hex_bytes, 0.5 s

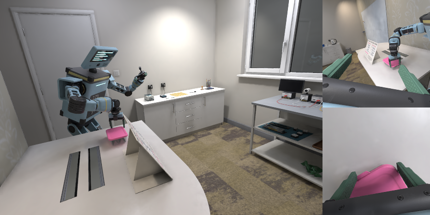R -409 510 1227, -2 100 3, 99 2 11, 93. L -236 157 1689, -5 7 -100, -92 39 7, 110. Base. Camera 580, -2 29 96, 100 8 0

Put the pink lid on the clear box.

800800800800800800057800800800800800800000800800800
